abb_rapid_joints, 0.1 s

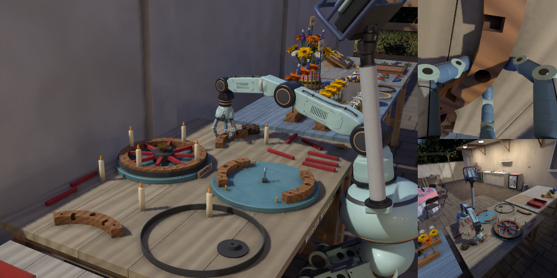R joints 14 57 31 3 81 -4, 653 -160 22, 0 1 -100, 99 -17 0, 46, tips 0 -32 147, 26 16 146, -26 16 147. Torso joints 158. Base. Camera -268 1702 753, 45 -83 -34, -88 -48 1
MoveAbsJ [13.7,57.2,30.5,3.0,81.3,-4.3], vmax, fine, tool0;
g_MoveTo 46.1;
Set_thumb [0.0,-32.3,147.0];
Set_index [26.1,15.7,146.3];
Set_middle [-26.1,15.5,146.8];
Set_torso [158.1];
Set_base [0.0,0.0,0.0];

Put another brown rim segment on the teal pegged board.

g_MoveTo 25.0;
Set_thumb [0.0,-18.1,142.4];
Set_index [15.2,8.8,141.8];
Set_middle [-14.2,8.1,141.7];
Set_base [-0.2,0.2,0.0];
